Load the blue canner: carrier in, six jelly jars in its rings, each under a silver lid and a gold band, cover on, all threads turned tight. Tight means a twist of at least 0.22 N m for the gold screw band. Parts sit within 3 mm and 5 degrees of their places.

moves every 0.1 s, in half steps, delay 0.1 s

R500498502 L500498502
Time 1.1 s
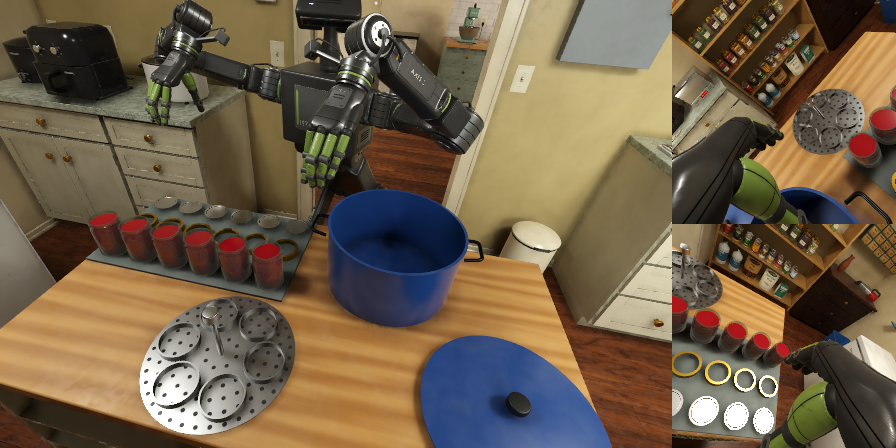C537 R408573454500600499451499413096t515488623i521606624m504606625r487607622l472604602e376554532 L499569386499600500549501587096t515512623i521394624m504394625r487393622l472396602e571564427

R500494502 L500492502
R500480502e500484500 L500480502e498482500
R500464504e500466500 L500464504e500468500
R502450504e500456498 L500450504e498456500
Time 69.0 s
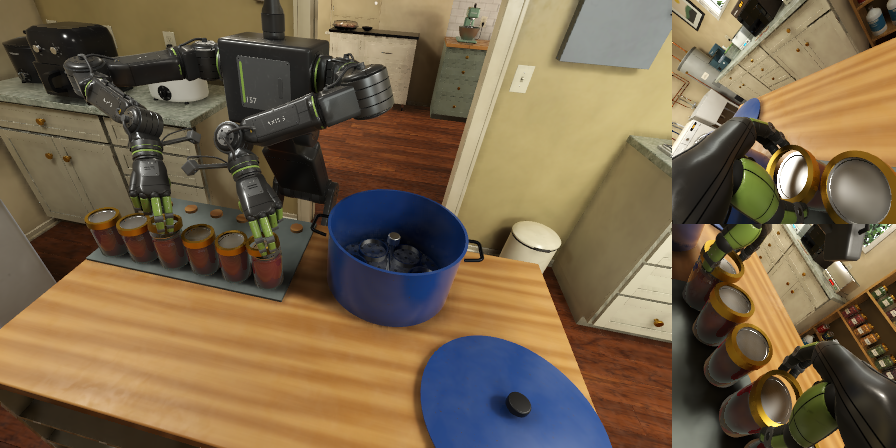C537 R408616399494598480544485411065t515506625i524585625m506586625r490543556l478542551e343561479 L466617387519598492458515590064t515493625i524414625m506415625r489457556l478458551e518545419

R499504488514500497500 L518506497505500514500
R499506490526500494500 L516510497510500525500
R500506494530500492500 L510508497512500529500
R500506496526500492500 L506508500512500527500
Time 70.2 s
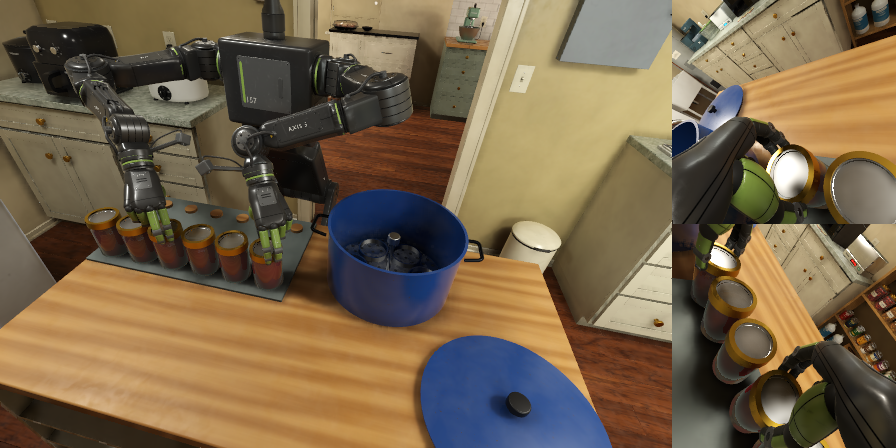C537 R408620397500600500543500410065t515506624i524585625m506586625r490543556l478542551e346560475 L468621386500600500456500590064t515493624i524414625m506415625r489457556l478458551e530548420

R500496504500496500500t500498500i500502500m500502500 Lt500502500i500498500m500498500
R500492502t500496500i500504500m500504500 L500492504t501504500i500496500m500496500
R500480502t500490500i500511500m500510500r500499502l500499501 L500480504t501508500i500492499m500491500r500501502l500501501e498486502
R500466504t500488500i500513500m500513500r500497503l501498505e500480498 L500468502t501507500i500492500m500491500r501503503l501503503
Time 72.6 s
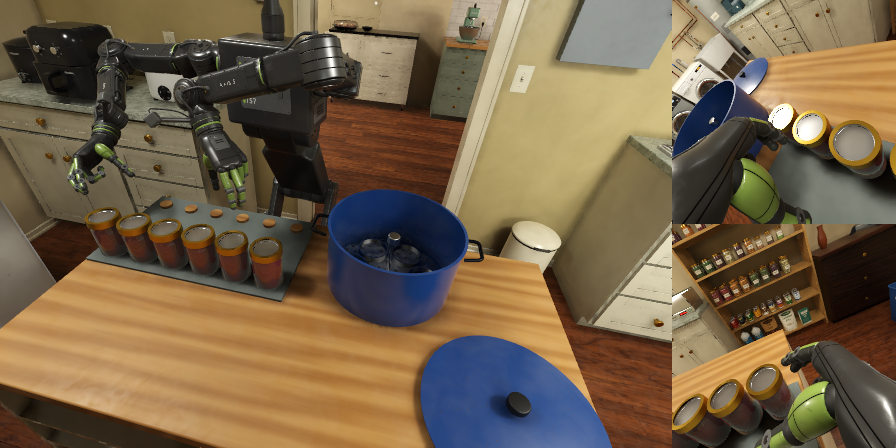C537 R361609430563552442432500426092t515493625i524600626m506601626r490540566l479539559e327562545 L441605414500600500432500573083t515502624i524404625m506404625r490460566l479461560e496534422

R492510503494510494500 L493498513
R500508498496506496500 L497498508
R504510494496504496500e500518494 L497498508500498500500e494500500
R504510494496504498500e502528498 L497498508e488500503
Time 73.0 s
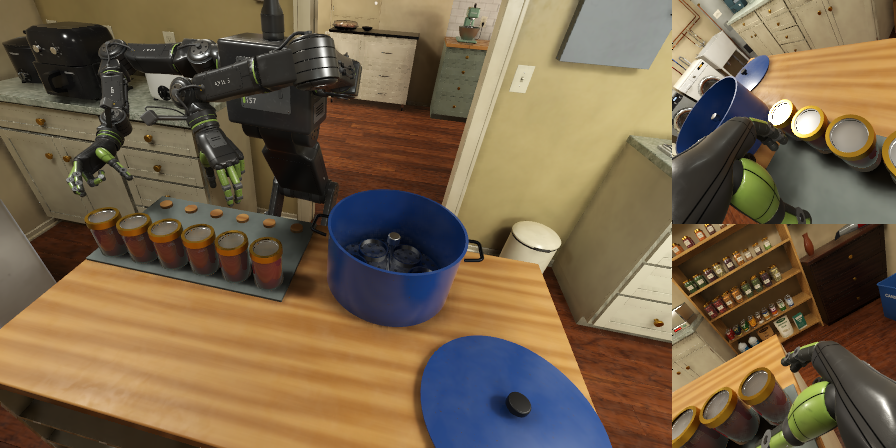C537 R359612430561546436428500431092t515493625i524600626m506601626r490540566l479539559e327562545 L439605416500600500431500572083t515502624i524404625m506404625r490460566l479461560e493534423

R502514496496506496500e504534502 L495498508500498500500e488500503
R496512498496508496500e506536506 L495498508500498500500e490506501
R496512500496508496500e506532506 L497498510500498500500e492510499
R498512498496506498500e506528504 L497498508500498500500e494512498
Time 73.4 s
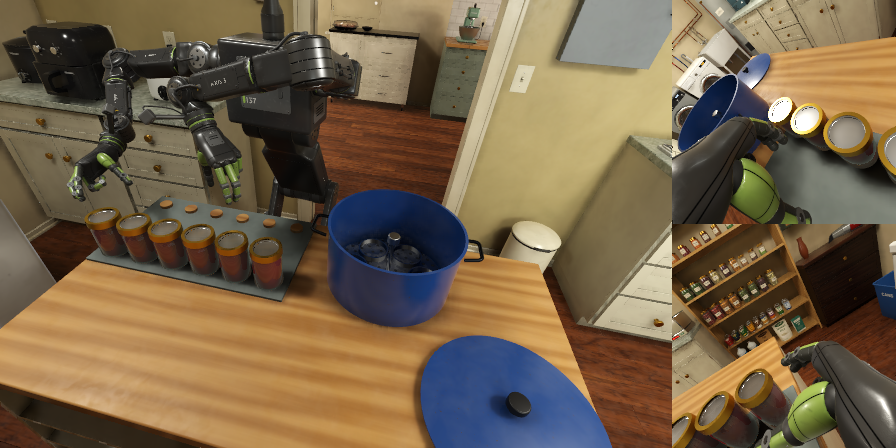C537 R359615429560543432425500434092t515493625i524600626m506601626r490540566l479539559e328569545 L437605418501600500429500571083t515502624i524404625m506404625r490460566l479461560e491534423

R500510496496506498500e506528502 L497496508500498502500e490506501
R500510496498506498500e506528502 L497498508500496502500
R500512498498506496500 L497498508
R500512498496506496500 L495498508500498500500
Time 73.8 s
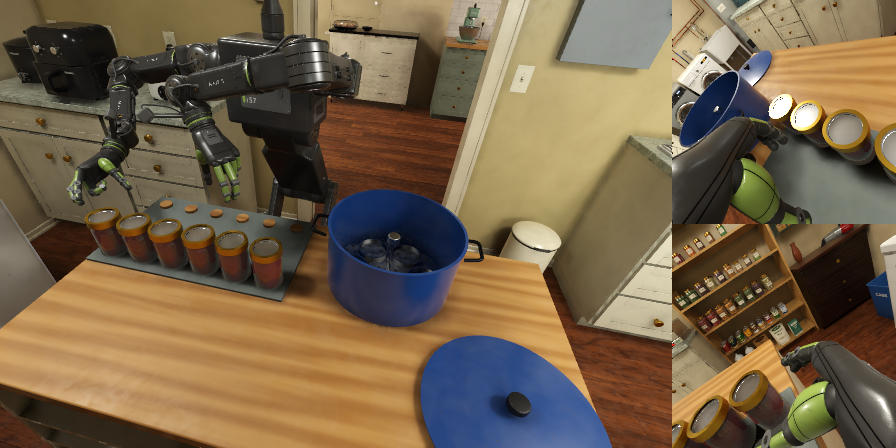C537 R358617428558540429422500437092t515493625i524600626m506601626r490540566l479539559e329574546 L436605419500600500428500569083t515502624i524404625m506404625r490460566l479461560e489536423

R503530480492510495500e522576497 L483496519498494500500
R511556457487516493500e551640487 L470496536498490500500
R526558438489516493500e566650468 L463498543500488500500
R541538425e562616444 L464498538500488500500e455528509
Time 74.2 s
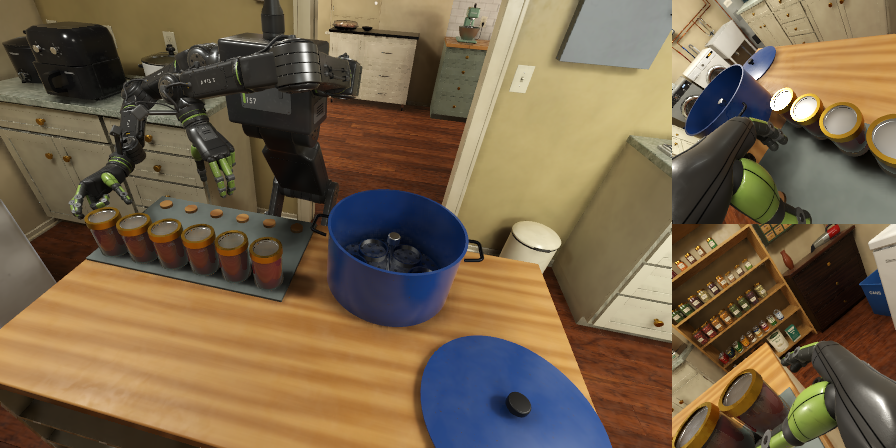C537 R359626421553532421417500444092t515493625i524600626m506601626r490540566l479539559e334591545 L431604425500600500424500565083t515502624i524404625m506404625r490460566l479461560e484536425

R546516431e546576441 L476498530500492500500e466532504
R537504449 L487498519500494500500
R522498476 L495496510
hold
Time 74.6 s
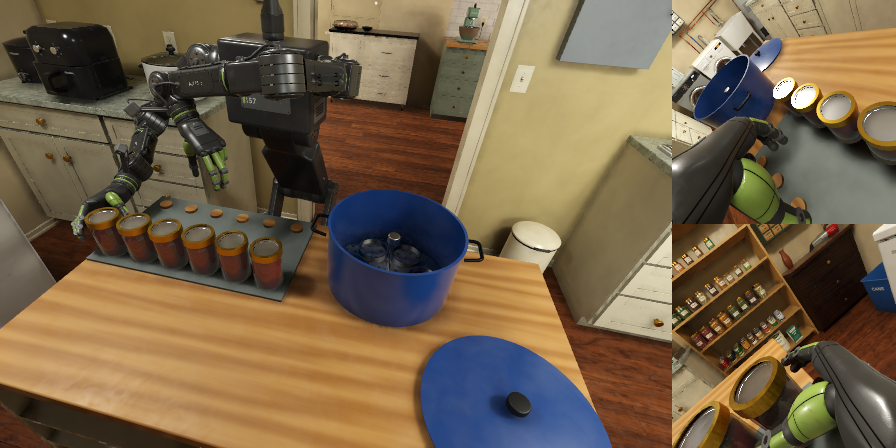C537 R366630408551531420416500446092t515493625i524600626m506601626r490540566l479539559e345610534 L426604430500600500420500561083t515502624i524404625m506404625r490460566l479461560e477541426

R502496502
hold
hold
hold
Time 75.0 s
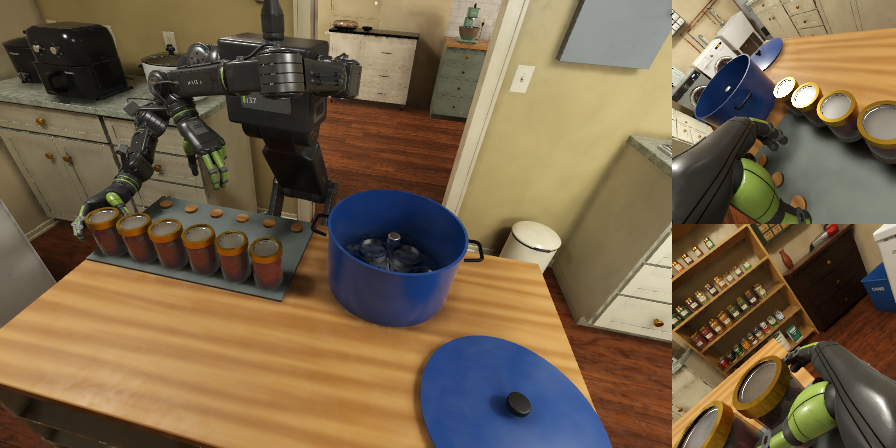C537 R367630408551531420416500446092t515493625i524600626m506601626r490540566l479539559e345610533 L426604430500600500420501561083t515502624i524404625m506404625r490460566l479461560e476541427

hold
R504496502 L506498502
L506498502
hold
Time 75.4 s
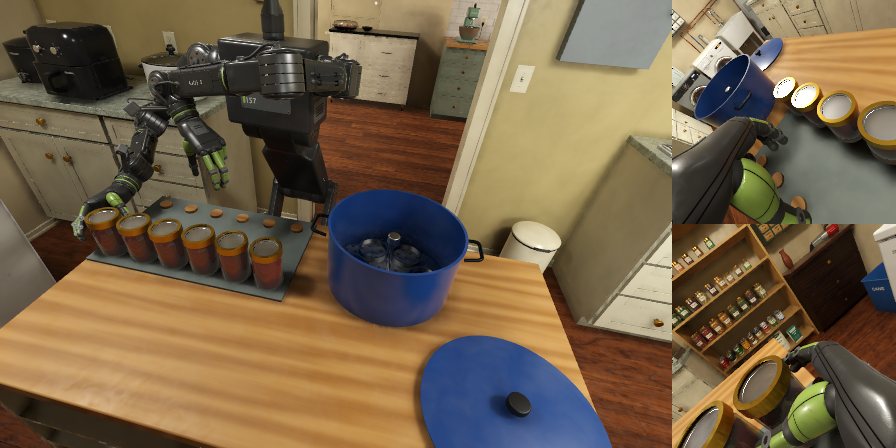C537 R367630408551531420416500446092t515493625i524600626m506601626r490540566l479539559e345610533 L426604430500600500420501561083t515502624i524404625m506404625r490460566l479461560e476541427

hold
R504496504t500507500i500493500m500492500
R504494506t500511500i500489500m500489500
Ri500490500m500489500
Rt500509499i500491499m500488499
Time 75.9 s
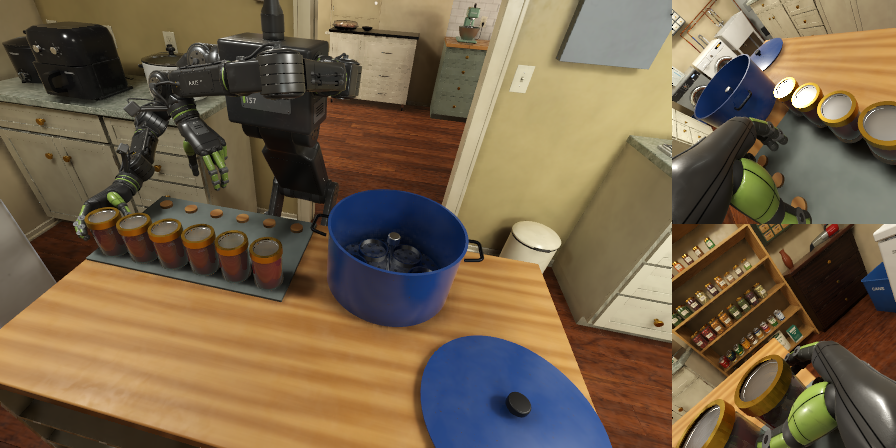C537 R367630408551531420416500446078t515500625i524593626m506594626r490540566l479539559e345610533 L426604430500600500420500561083t515502624i524404625m506404625r490460566l479461560e476541426

Rt500510500i500490500m500494500
Rt500501500i500501500m500499500
Rt501516499i499495500m500493499r500501498l500500499
R504494502t502532496i498487499m500485497r500500497l501500497
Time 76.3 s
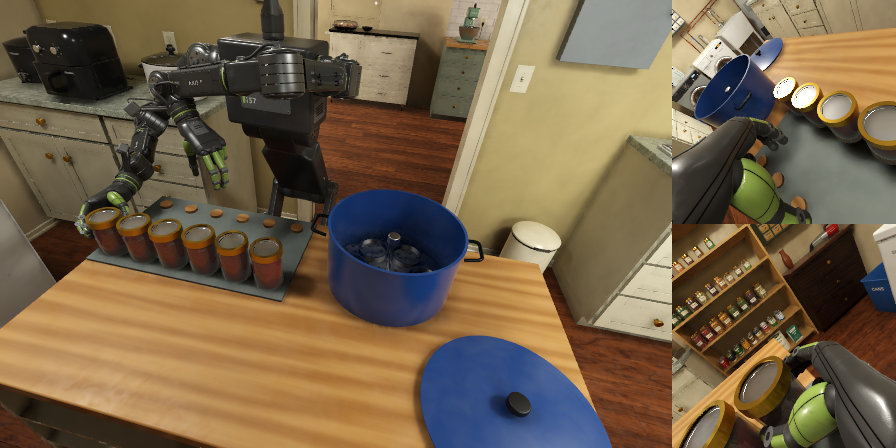C537 R367629408551531420416500446065t515507625i524587626m506587625r490540566l479539559e345610533 L426604430500600500420501561083t515502624i524404625m506404625r490460566l479461560e476541426

R505480508t503540492i498481499m500480496r500500497
R505468520t503538492r500500497l501501497
R511470547t505541490i499478497m500476495r500500497
R523480577498502500500r500500497l500500498
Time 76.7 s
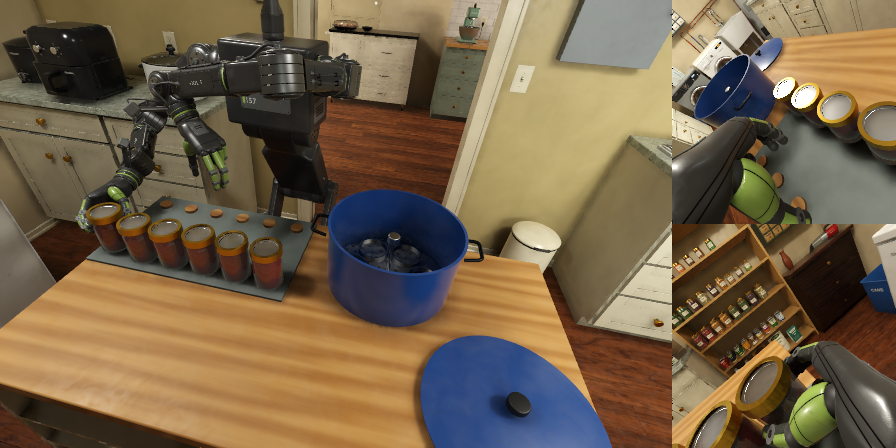C537 R368626411551531420416500446061t513510625i523586626m506586625r490540562l479540556e343608535 L426604430500600500420500561083t515502624i524404625m506404625r490460566l479461560e476541426

R544490589498506500500r500500497l500500498e531516578
R564494582500514500500t506541490i499480497m499478495l500500498e555538569
R586496554500524500500t506538491i499482497m499480495r500501497l500501498e582570533
R602494523498530500500t506535493i499484498m499482496l500501498e614596496
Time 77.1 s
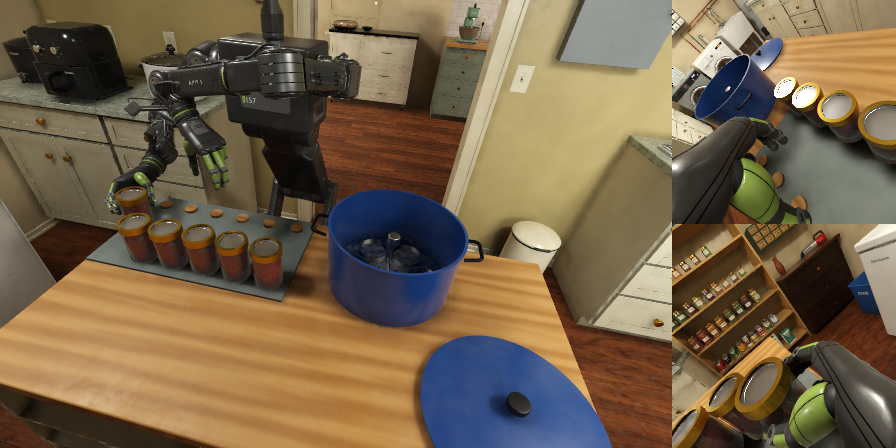C537 R377625428545532416412500453061t513509625i524584626m506585625r490540559l479540553e349610550 L426604430500600500420501561083t515502624i524404625m506404625r490460566l479461560e476541426

R611496505498532500500t506531495i499486499m500484497e643604476
R612496501500534500500t505527496i499487499m500485497r499501499l500501499e660588469
R612494503500534500500t504525497i499488500m500487498e666566467
R611494505500534500500t503524497i499489499r500502499e652544460
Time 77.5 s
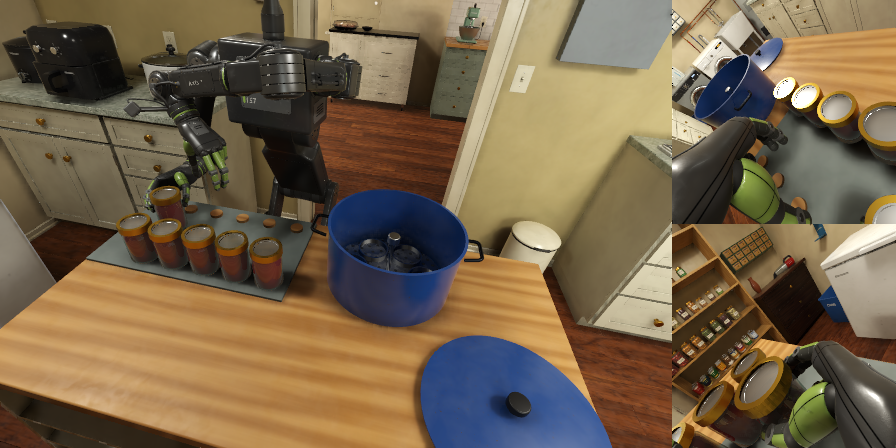C537 R400625429523532408403500476062t515508625i523585625m506585625r490541556l478542551e378630547 L426604430500600500420500561083t515502624i524404625m506404625r490460566l479461560e476541426

R611496505500534500500t503526496i500488499e641526457
R604494501498532500500t503532495i500485499m500484497e631510457
R584494500498526500500t504536493i499482498m500481496e591500458
R558494500498518500500t504538492i499481498m500480495e545498459
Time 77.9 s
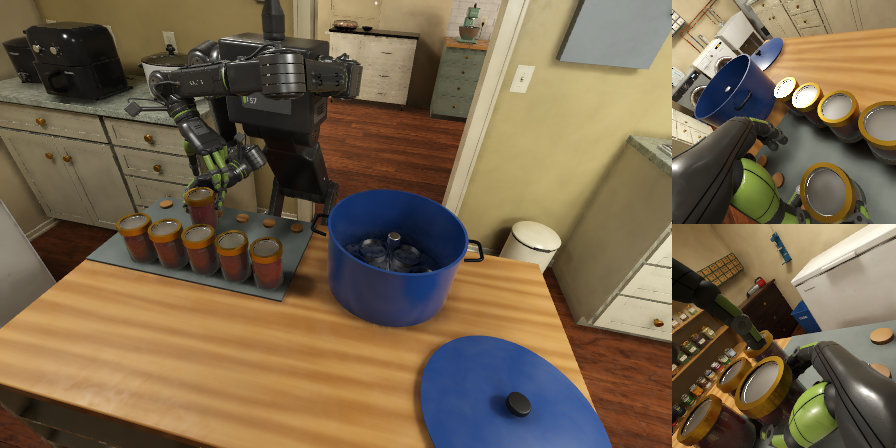C537 R421625430500531405400500500062t515509624i523585625m505585625r490543556l478542551e409637538 L426604430500600500420500561083t515502624i524404625m506404625r490460566l479461560e476541427

R528496502e516500473
R508496501500502500500i499482498e503502490
Rt504537492m500481496
Rt504535493i499483498m500482496
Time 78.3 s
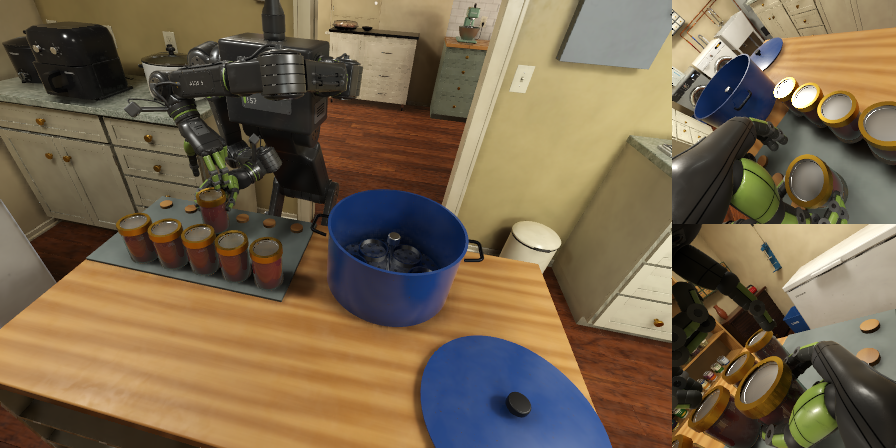C537 R426625429494531405400500506061t514509624i523585625m505585625r490543556l478542551e415637533 L426604430500600500420500561083t515502624i524404625m506404625r490460566l479461560e476541427

Rt504533494i499484499m500483497
Rt504532495i500485499
Rt504530495i500486499m500484497 B500504502
B499514508
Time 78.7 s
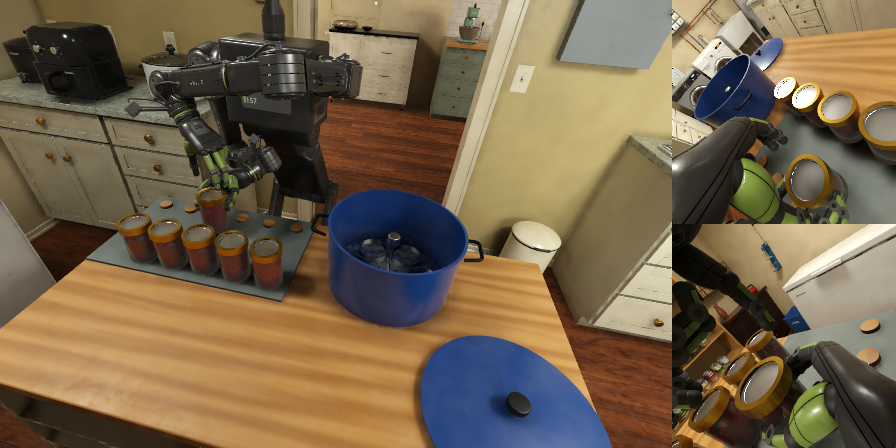C537 R426625429494531405400500506062t514509625i523585626m505585625r490543556l478542551e415636532 L426604430500600500420500561083t515502624i524404625m506404625r490460566l479461560e476541427

B497529516
B495542523
B494550526
B494550527
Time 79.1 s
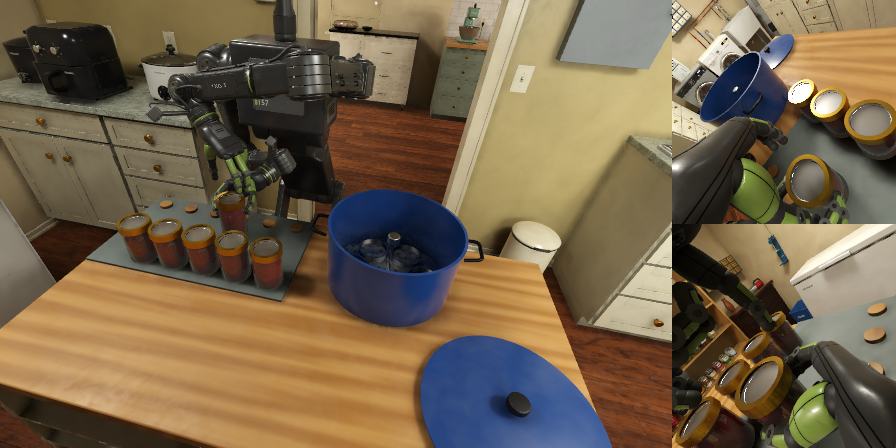C537 R444625425499531405400500501062t514509624i524585625m505585625r490543556l478542551e426636528 L444604426501600500417501556083t515502624i524404625m506404625r490460566l479461560e492541425

B495544524
B496533518
B498518510
R486498505
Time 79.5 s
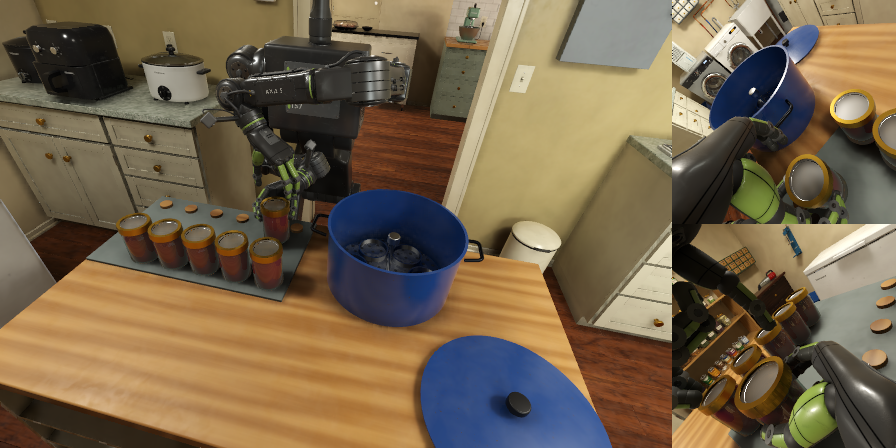C537 R470625421505531405400499494062t515509624i524585626m505585625r490543556l478542551e444636523 L470604422500600500414500551083t515502624i524404625m506404625r490460566l479461560e516541425

hold
L496498500500500500500
hold
hold
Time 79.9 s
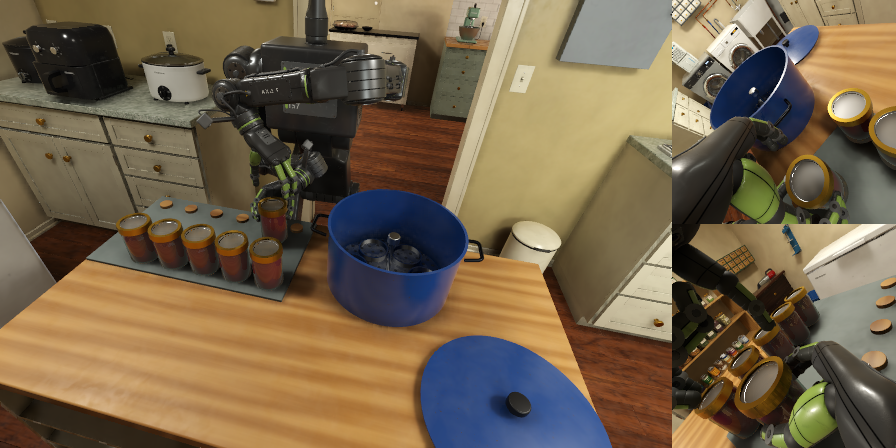C537 R467625422505531405400500494062t515509624i524585625m505585625r490543556l478542551e445637523 L467604422500600500414500551083t515502624i524404625m506404625r490460566l479461560e518541425

hold
hold
hold
hold
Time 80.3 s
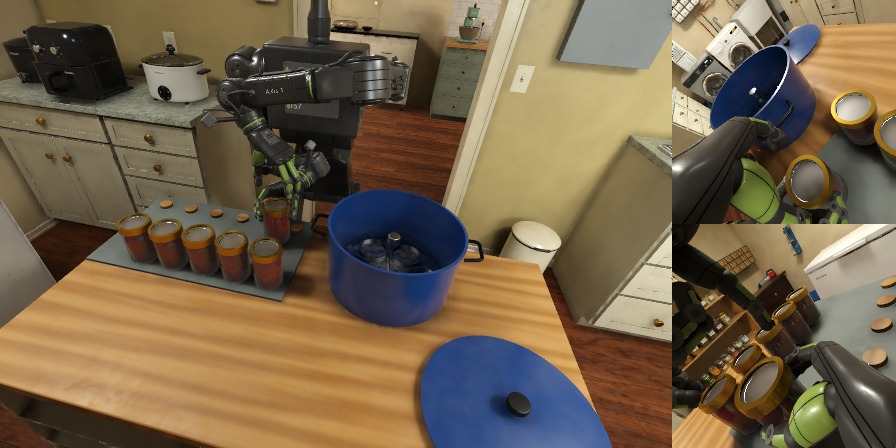C537 R469625422505531405400500494062t515509624i524585625m505585625r490543556l478542551e445636523 L469604422500600500414500551083t515502624i524404625m506404625r490460566l479461560e519541424

R500512502e483502491 L500512502
R502524502e469504482 L502530502
R502522502500498500500e473504488 L500554500
R500510502 L500568500e495562492
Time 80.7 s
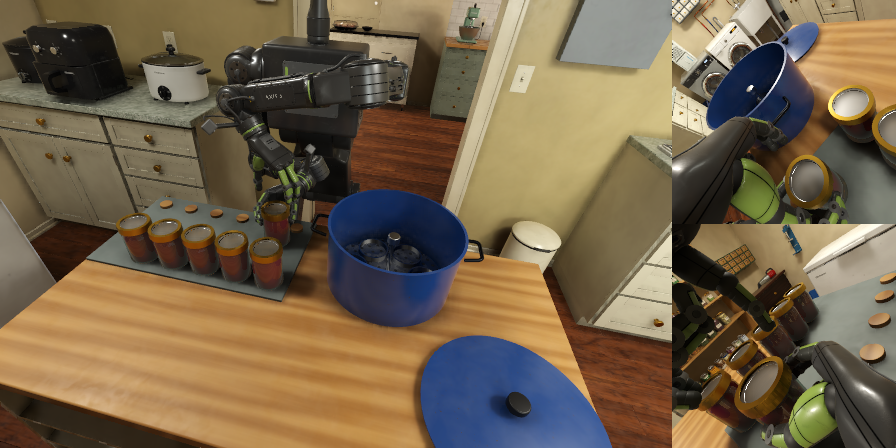C537 R469629422506531405400500494062t515509624i524585626m505585625r490543556l478542551e442637521 L468609422500600500414500551083t515502624i524404625m506404625r490460566l479461560e518543424

R500502502 L500558502e499566492
L502536502e500546496
Rt502530495 L502516502e502526498
R500498504 Le500508500
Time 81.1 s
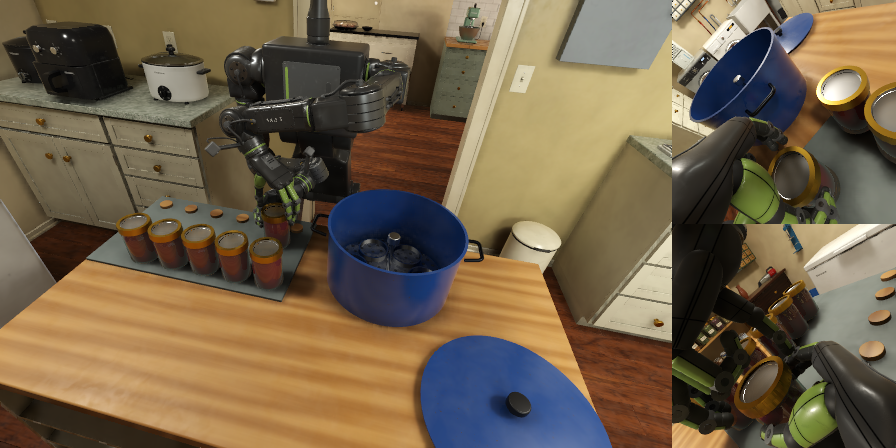C537 R469630422506531405400500493062t515509625i524585626m506585625r490543556l478542551e441637520 L468620422500600500414500551083t515502624i524404625m506404625r490460566l479461560e518554423

Re500500500
hold
hold
hold
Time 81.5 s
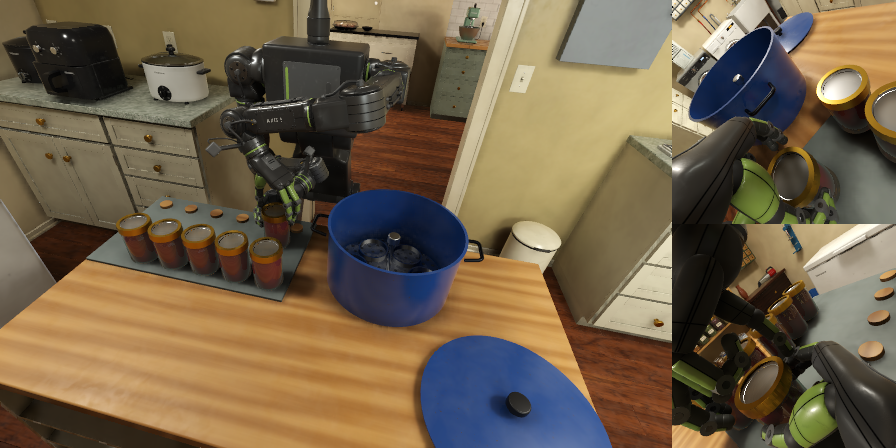C537 R469629422506531405400500493062t514509624i524585626m506585625r490543556l478542551e441637520 L468620422500600500414500551082t515502624i524404625m506404625r490460566l479461560e518554423

L500498502
L498498502
L498498504
L498498504
Lt501501500
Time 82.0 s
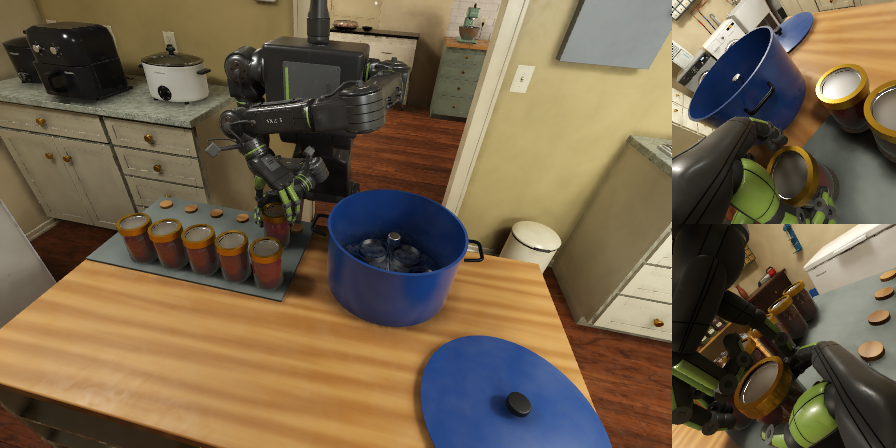C537 R469630422506531405400500493062t515509624i524585626m506585625r490543556l478542551e441637520 L468620422500600500414500551082t515501624i524404625m506404625r490460566l479461560e518554423

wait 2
L502500502t500489500i500512500m500512500
L502502502
Lt500490500i500511500m500512500
L500500502t500496500i499501500m500502500
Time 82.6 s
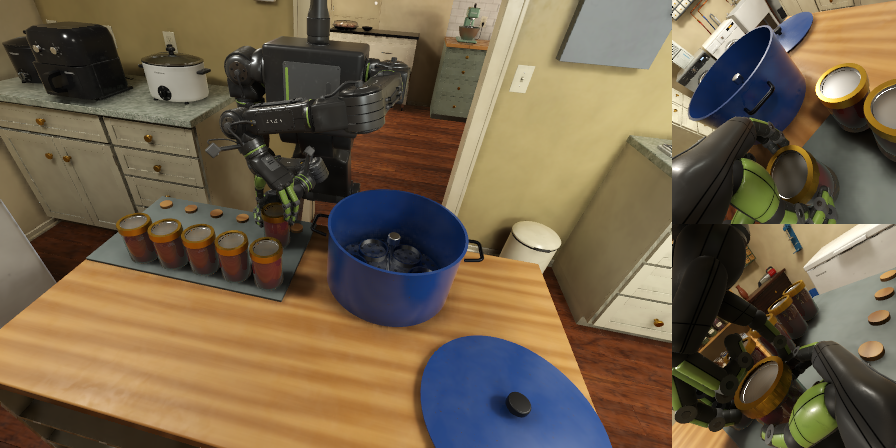C537 R469630422506531405400500493062t515509624i524585626m506585625r490543556l478542551e441637520 L468620422500600500414500551067t515494625i524412626m506412625r490460566l479461560e518555423

Lt501479499i498509500m500509499r500499498l500500498
L500500502500504500500t502463494i498517499m500516496r500500497e504510498
R500498500500494500500e486500503 L500500502500520498500t503460492i498520499m500519496r500500497l501500497e510518495
R498498500498486500500 L502502502500540498500t503458490i498523497m500522495r500500497
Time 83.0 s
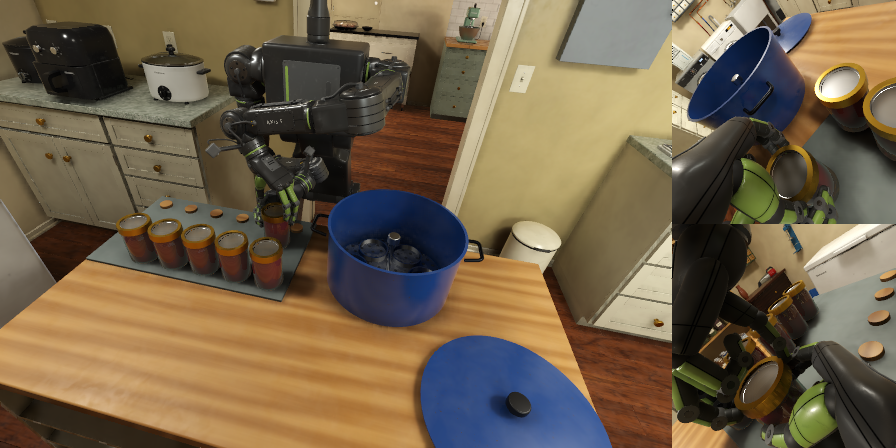C537 R469629422507531405400500493062t515509624i524585626m506585625r490543556l478542551e440636521 L468620422500600500415500553064t515492625i524412625m505413625r490460563l479461558e518555423

R496498502498476500500 L502502502500564500500i498524497m500523495r500500497l501499497
R494498500500470500500 L502502500500584500500r500500497
R494498498500468500500 L502502500500594498500m501522495r500500497l500500498
R496498498500466500500 L502502500500596498500t502460491i498521498m501520496r500499497l500500498
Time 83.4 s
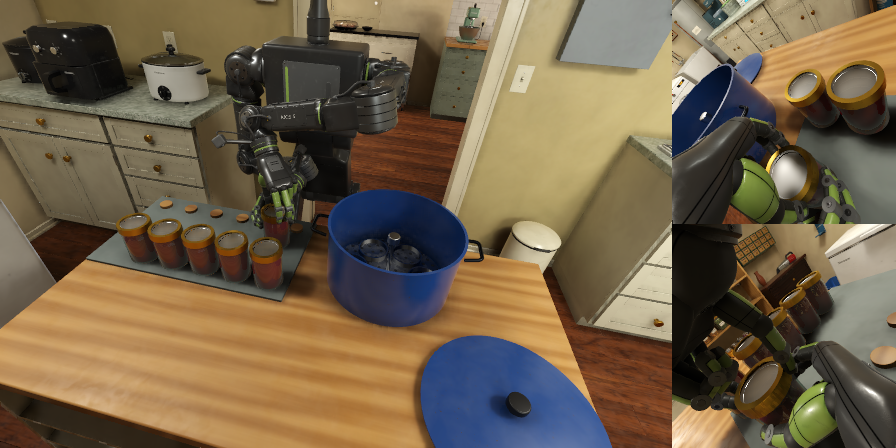C537 R468630422523531408403500475062t515509624i524585625m506585625r490543556l478542551e431637522 L468620422500600500452500588064t516492625i524414625m505414625r490460560l479460555e524554421

R498498500500466498500 L502504500502596498500t501468495i499517499m501516497l500500498e574468491
R498496500500466498500 L502504500502596498500t501470495i499515499m501515497r500499498l500499498
R498496500500466500500e423480491 L502504500500596500500
R500498498500466500500 L502504500500596500500r499499499l500499499
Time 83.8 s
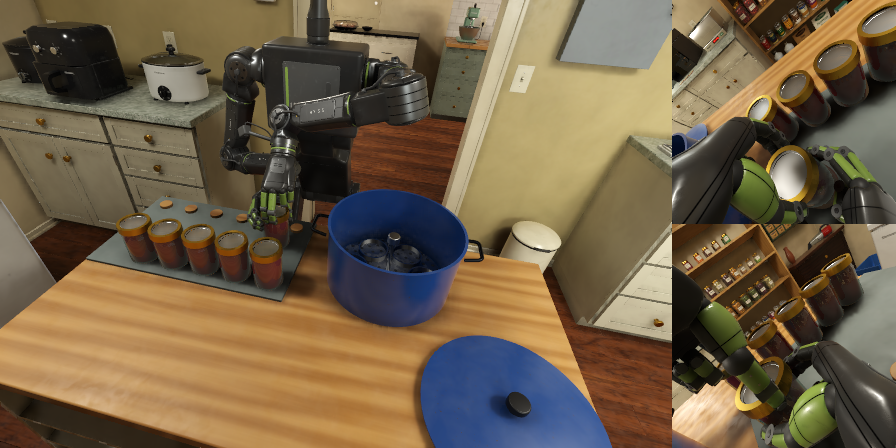C537 R467630421545531416412500453062t515509624i524585625m506585625r490543556l478542551e416635523 L468621422500600500520500598064t515493624i524414625m505414625r490459557l479460552e538548419

R500498498500466500500 L504504500502596500500t501468495i498515499l500499499e587484508
R500496500500466498500 L504504502502596500500t502467495m501515497r500499499
R500496500500468498500 L504504502502592500500e555474514
R500498500498468500500 L504506502502588498500
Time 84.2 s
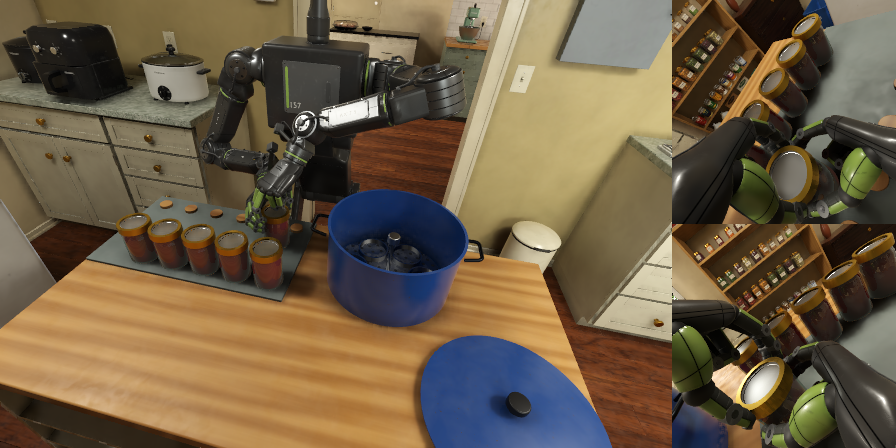C537 R467630421564531429426500433062t514509624i524585625m506585625r490543556l478542551e401629521 L468621422500600500579500562064t515493624i524414625m506414625r490458556l478459551e556544421

R500496500498472500500 L502504500500576500500
R500496498500480500500 L502504500500558500500t501465494i498516499m500516498r499499500
R502496500500488500500 L502502498500534500500
hold
